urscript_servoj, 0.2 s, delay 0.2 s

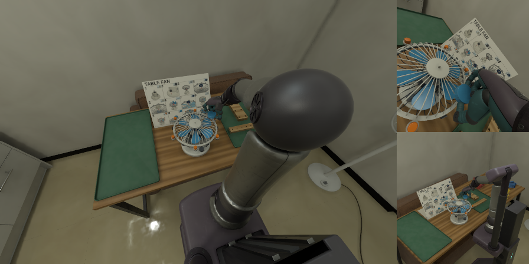R joints 32 6 6 113 42 46 -82, 461 -84 213, 0 0 -100, 87 49 0, 23, tips 17 21 106, 17 73 107, 6 45 63, -10 42 56, -22 42 51. Torso joints 629. Base. Camera 13 131 707, 59 -18 -79, -30 -95 0
servoj([0.5583, 0.1133, 0.1038, 1.9697, 0.7391, 0.8092, -1.4311])
rq_move(194)
set_thumb([0.017, 0.021, 0.106])
set_index([0.017, 0.073, 0.107])
set_middle([0.006, 0.045, 0.063])
set_ring([-0.010, 0.042, 0.056])
set_little([-0.022, 0.042, 0.051])
set_torso([0.629])
set_base([0.000, 0.000, 0.0000])

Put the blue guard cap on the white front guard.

servoj([0.4200, 0.0106, 0.2052, 2.0667, 0.7007, 0.6918, -1.2255])
rq_move(235)
set_thumb([0.017, 0.025, 0.105])
set_index([0.018, 0.068, 0.106])
set_ring([-0.011, 0.042, 0.056])
set_little([-0.021, 0.041, 0.051])
set_base([0.000, 0.000, -0.0007])
